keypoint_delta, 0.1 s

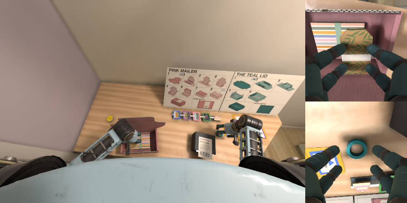R 453 721 188, 2 100 7, -98 0 21, 49, tips 18 -33 132, 19 32 131, -19 32 131, -19 -32 131. L -120 674 135, -1 100 3, -100 -1 -5, 31, tips 19 24 130, 19 -23 130, -19 -22 131, -19 24 131. Base. Head 0 60. Camera 775, 0 87 50, 100 0 0

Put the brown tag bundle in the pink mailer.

R500500500495500501504500499t500500500i500500500m500500500r500500500 L508549501517501500487500499t500490497i500515495m500521492r500479493 B500500500
